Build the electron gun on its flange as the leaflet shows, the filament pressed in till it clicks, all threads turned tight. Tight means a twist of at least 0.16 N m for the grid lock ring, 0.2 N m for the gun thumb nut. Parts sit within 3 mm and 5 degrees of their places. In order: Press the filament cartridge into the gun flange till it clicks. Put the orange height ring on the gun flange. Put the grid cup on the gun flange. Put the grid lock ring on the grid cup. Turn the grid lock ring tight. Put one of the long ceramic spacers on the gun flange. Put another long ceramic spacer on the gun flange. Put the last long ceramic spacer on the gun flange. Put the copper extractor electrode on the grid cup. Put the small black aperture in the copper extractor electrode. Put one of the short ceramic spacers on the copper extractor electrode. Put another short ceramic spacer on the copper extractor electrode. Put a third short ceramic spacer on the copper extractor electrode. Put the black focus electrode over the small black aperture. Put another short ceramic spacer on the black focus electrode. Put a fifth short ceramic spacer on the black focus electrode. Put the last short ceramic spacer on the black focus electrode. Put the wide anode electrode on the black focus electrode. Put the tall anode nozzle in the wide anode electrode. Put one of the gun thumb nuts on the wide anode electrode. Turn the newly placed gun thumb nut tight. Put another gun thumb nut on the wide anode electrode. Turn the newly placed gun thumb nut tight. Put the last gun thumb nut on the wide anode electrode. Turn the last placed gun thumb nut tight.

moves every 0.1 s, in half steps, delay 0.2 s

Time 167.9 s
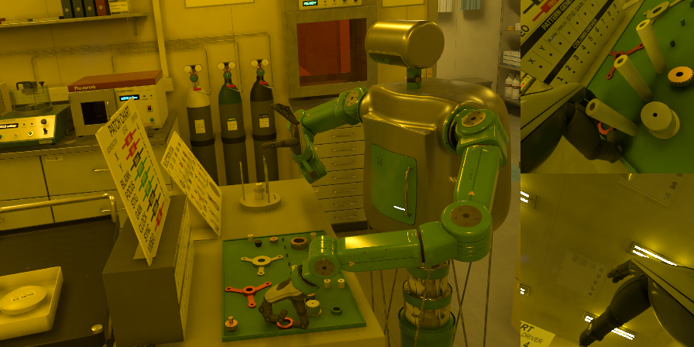C518 R501584629415463463534407515096t515488623i521606624m504606625e531605714 L501670504500600500593500463020t517478607i517430607m506456574e592610486

Lt500499499i501503499m500500498
Lt500496499i501505498m500500497
Lm500500497
L500502500t501494499i501507499m500500497
Lm500500497
Lt501493498m500500497
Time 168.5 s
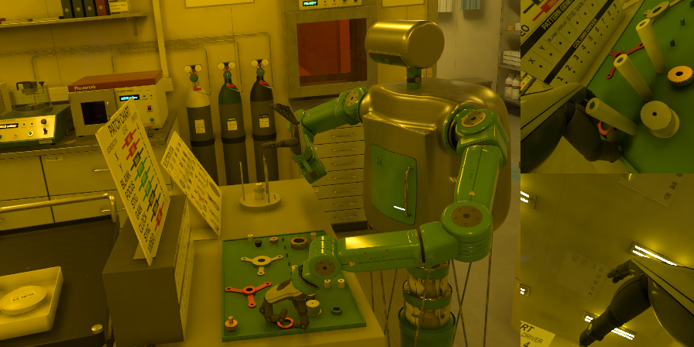C518 R502584629415463463534407515096t515488623i521606624m504606625e531605714 L501670504500600500593500463019t517478606i517431607m506456571e593610486

Li501506498m500500497
Lt500494498m500500497
hold
Lm500500497
hold
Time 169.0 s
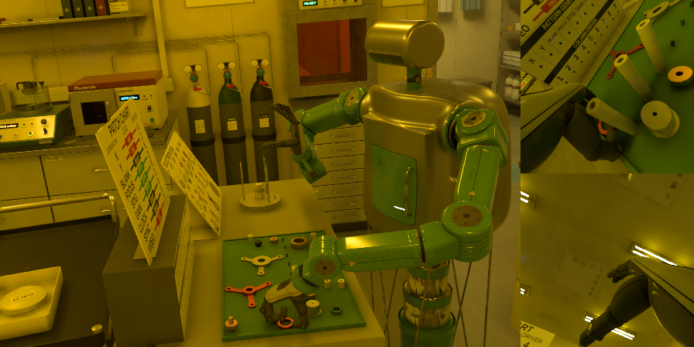C518 R502584629415463463534407515096t515488623i521606624m504606625e531605714 L501670504500600500593500463018t517477607i518431607m506456566e593610486

hold
L500486500m500499498
L499468502
L498438503
L498416506
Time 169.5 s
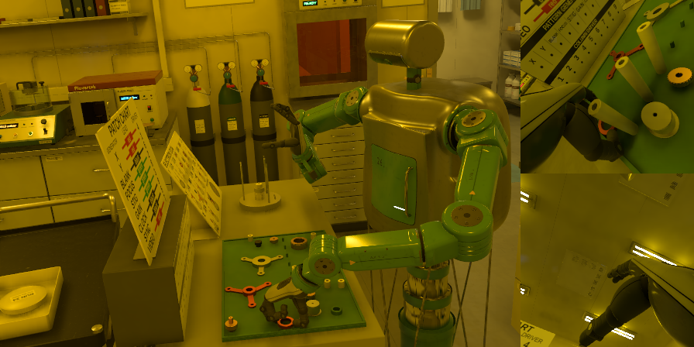C518 R501584629415463463534407515096t515488623i521606624m504606625e531605714 L501665504500600500593500463019t517477607i518431607m506455563e593609485

L496408518500498500500
L490412535500496500500
L484432556500486500500
L479454572500474500500
L477476584500466500500
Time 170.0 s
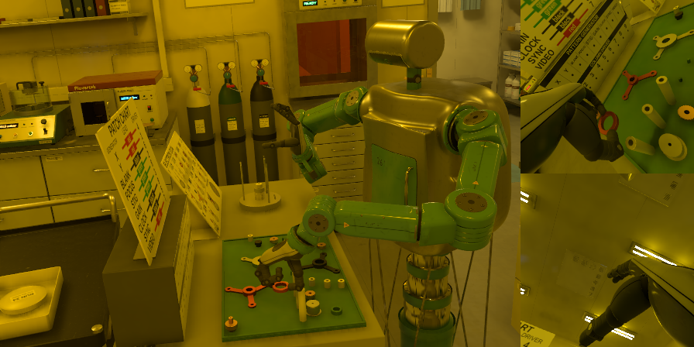C518 R502584629415463463534407515096t515488623i521606624m504606625e531605714 L499645511500600500595500468019t517477607i518431607m506455563e590601483

L475488587500466500500e451500530
L477494581502468501500e450502534
L481496569502472501500
L488500551500480500500
L491500531500488500500
